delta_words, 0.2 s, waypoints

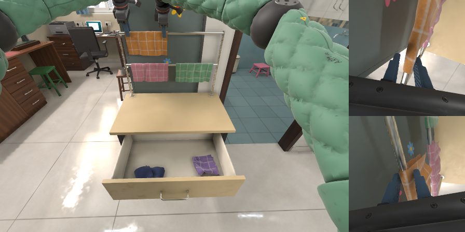R -57 150 918, -2 88 48, 2 48 -88, 27. L -261 146 919, -1 93 36, 3 36 -93, 27. Base. Head 0 39. Camera 1361, 0 64 77, 100 0 0

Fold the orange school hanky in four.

R down 2 away 1 tipaway 0 L down 2 away 1 close 1 B500500500
